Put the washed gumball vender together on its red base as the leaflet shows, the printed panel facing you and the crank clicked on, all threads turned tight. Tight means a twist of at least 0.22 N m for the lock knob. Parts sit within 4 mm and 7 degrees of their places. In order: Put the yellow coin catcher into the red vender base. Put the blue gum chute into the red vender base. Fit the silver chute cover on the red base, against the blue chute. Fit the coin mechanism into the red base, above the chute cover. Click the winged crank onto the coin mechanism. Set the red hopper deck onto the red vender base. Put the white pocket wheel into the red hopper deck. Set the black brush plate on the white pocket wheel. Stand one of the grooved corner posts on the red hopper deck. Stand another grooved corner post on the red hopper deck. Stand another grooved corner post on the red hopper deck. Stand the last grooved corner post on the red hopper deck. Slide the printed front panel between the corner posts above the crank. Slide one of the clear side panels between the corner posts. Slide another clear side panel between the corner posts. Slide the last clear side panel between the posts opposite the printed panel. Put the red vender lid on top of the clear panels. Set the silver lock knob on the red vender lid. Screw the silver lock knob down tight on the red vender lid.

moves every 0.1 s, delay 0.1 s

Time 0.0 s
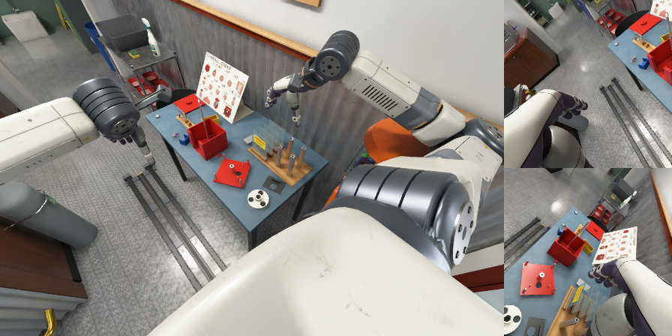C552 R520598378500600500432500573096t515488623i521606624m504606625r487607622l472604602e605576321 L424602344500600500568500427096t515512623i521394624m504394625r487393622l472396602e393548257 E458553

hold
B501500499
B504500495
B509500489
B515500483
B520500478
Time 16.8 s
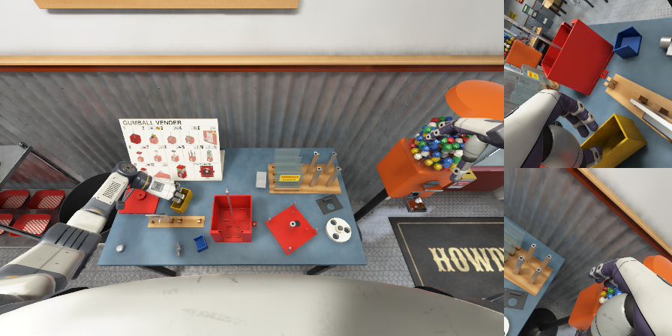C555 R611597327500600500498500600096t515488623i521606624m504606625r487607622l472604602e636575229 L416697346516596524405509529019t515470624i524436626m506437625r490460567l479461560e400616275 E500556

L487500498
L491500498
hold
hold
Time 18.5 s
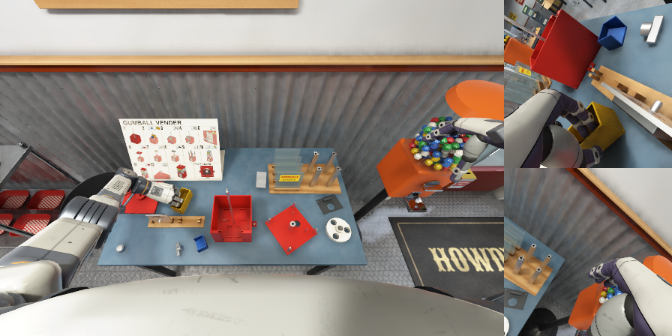C555 R611597327500600500498500600096t515488623i521606624m504606625r487607622l472604602e637575229 L413706346516596524405509529017t515469624i524438626m506438626r490460567l479461560e409611289 E500556

Lt500495500i500506500m500505500
Lt500495500i500506500m500505500
Lt500495500i500506500m500506500
L500499500t500495500m500505500
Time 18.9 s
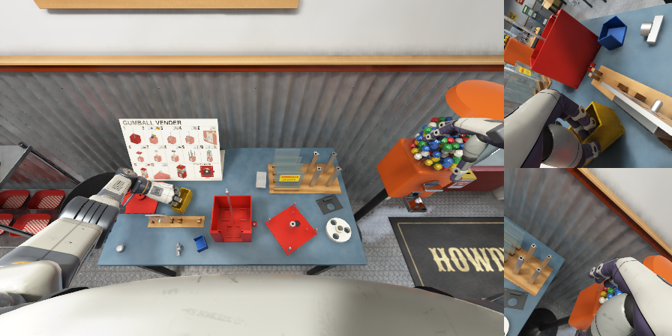C555 R611597327500600500498500600096t515488623i521606624m504606625r487607622l472604602e636575229 L413706346516596524405509529003t515463625i524446626m506445626r490460567l479461560e408611289 E500556

L499494501t500496499i499503499m500501499r500500499l500500499
L501488501t501492496i498505497m500502497r500500497l500500498
L507480503501496501500t501487495i498506497m500505496l501500497
L516473505501491501500t501488496r500500497
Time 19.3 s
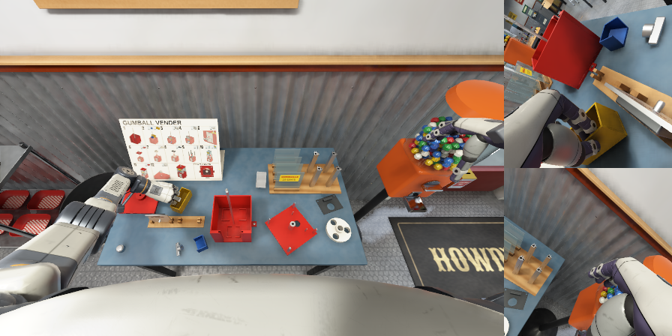C555 R611597327500600500498500600096t515488623i521606624m504606625r487607622l472604602e636575228 L413704346516596524405509529000t515461625i524448626m506446626r490460565l478461559e406613285 E500556

L527468509500485501500r500500497l501499497
L535465513500482501500r500500497e486508467
L540464516501479501500r500500497l500500498e490506473
L540464516501479501500r500500497l500500498
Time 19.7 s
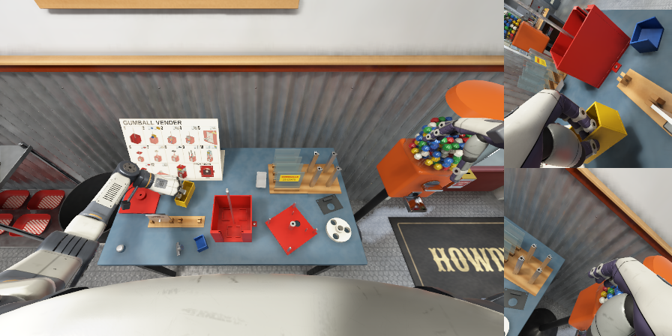C555 R611597327500600500498500600096t515488623i521606624m504606625r487607622l472604602e637575229 L422693350510596526401506513000t515460624i524448626m507446625r490460562l479460556e399618270 E500556

L540465516501478501500
L538465515500478501500t502489496r500499497l500499498
L539465515500478501500
L539465516500479501500
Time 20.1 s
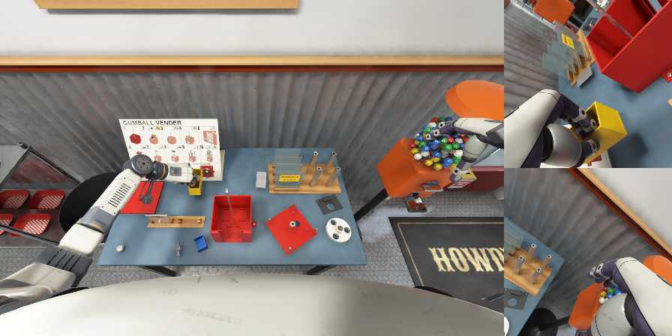C555 R611597327500600500498500600096t515488623i521606624m504606625r487607622l472604602e636575229 L434682355501596528401504488000t515460624i524448626m507446625r490460559l479460554e398619264 E500556

L540465516501478501500r500499499l500499498
L539466516501478501500
L540466516501478501500e531513511
L539467515500478501500m499506497r499499499
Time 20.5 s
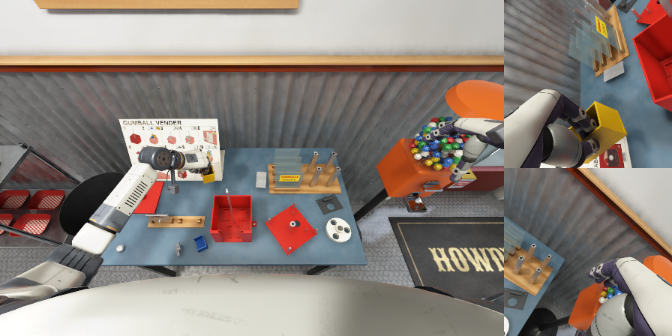C555 R611597327500600500498500600096t515488623i521606624m504606625r487607622l472604602e636575229 L448668361491596527408503461000t515460624i524448626m507446625r490459557l478459551e403622265 E500556

L536471510500478502500
L534475505500479502500
L532482498500479502500
L529487492500478502500
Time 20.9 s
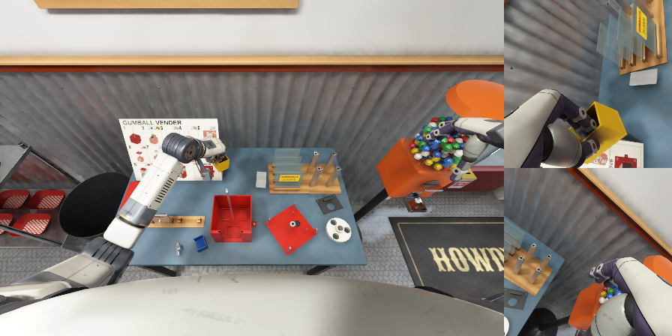C555 R611597327500600500498500600096t515488623i521606624m504606625r487607622l472604602e636575229 L464655366481595523425501434000t515460624i524448626m506446625r490458556l478458551e417626270 E500556

L527495483499478502500e529509495
L525500478499478501500e516505496
L521508471499479501500e506503494
L519513465499478501500e503503492
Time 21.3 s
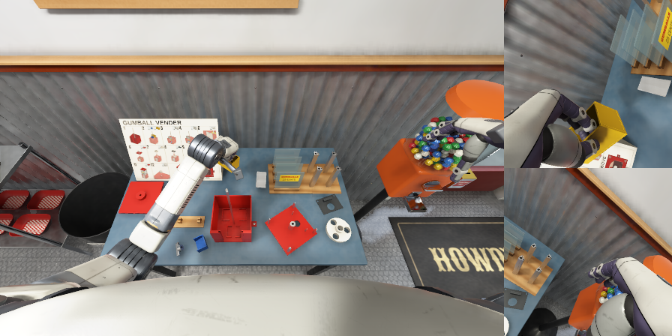C555 R611597327500600500498500600096t515488623i521606624m504606625r487607622l472604602e636575229 L474652361474595515447499415000t515460624i524448626m506446625r490458556l478458551e428629270 E500556

L518518458499478502500e499503492
L517520456499478502500e499502494
L516521455499479501500e508506488
L515521457498479501500e518509480
